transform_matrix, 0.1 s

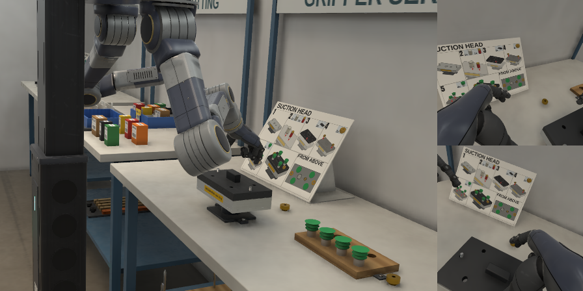R 356 -74 165, 1 34 -94, 100 4 2, 96, tips 15 -12 123, 24 106 124, 6 107 126, -10 40 66, -22 39 60. L 419 163 215, -5 -60 -80, -100 9 0, 96, tips 15 12 123, 23 -106 124, 6 -106 125, -11 -41 83, -22 -42 88. Base. Camera -358 -1336 514, 45 87 -21, 89 -45 6
right matrix: -0.043 0.999 0.010 0.356 0.940 0.037 0.340 -0.074 0.339 0.024 -0.940 0.165; gripper: 0.096; thumb: 0.015 -0.012 0.123; index: 0.024 0.106 0.124; middle: 0.006 0.107 0.126; ring: -0.010 0.040 0.066; little: -0.022 0.039 0.060
left matrix: -0.070 -0.996 -0.052 0.419 -0.793 0.088 -0.602 0.163 0.605 -0.001 -0.797 0.215; gripper: 0.096; thumb: 0.015 0.012 0.123; index: 0.023 -0.106 0.124; middle: 0.006 -0.106 0.125; ring: -0.011 -0.041 0.083; little: -0.022 -0.042 0.088
base: 0.000 0.000 0.000

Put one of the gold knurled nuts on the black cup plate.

right matrix: -0.043 0.999 0.010 0.356 0.940 0.037 0.340 -0.074 0.339 0.024 -0.941 0.165; little: -0.021 0.039 0.060
left matrix: -0.070 -0.996 -0.052 0.419 -0.794 0.088 -0.602 0.162 0.604 -0.001 -0.797 0.215; middle: 0.005 -0.106 0.125; ring: -0.010 -0.040 0.067; little: -0.021 -0.039 0.062
